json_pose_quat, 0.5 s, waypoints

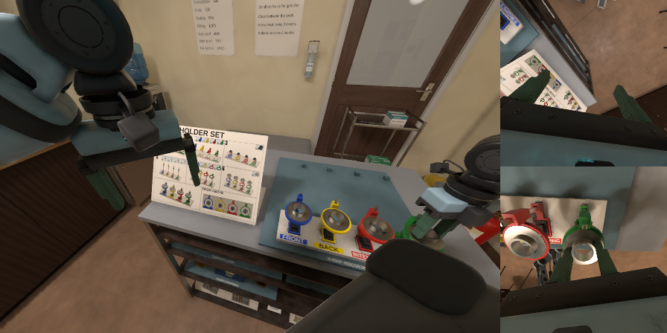R 190 -526 994, -4 3 -100, -46 -89 -1, 38. L 432 4 1161, 0 0 -100, 0 100 0, 110. Base. Camera 178 -40 1358, 72 -37 -59, -45 -89 0
{"right": {"position": [0.190, -0.526, 0.994], "rotation": [0.012, -0.972, 0.235, 0.026], "gripper": 0.038}, "left": {"position": [0.432, 0.004, 1.161], "rotation": [0.001, 0.000, 1.000, -0.001], "gripper": 0.110}, "base": [0.000, 0.000, 0.000]}

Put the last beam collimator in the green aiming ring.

{"right": {"position": [0.190, -0.525, 0.988], "rotation": [-0.014, -0.972, 0.234, -0.018], "gripper": 0.030}, "left": {"position": [0.432, 0.005, 1.161], "rotation": [0.000, -0.001, 1.000, 0.000]}}
